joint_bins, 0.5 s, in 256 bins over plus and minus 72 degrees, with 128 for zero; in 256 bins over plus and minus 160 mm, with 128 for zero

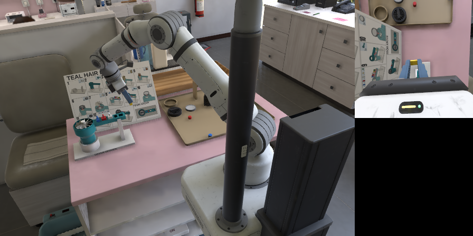R joints -33 41 78 -18 73 128, 595 267 191, 0 -34 -94, -100 -2 1, 19. Torso joints 562. Base. Camera -456 427 771, 78 -28 -56, -38 -92 -6

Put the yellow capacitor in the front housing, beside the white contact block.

118 136 114 132 138 139 0 128 128 128 128
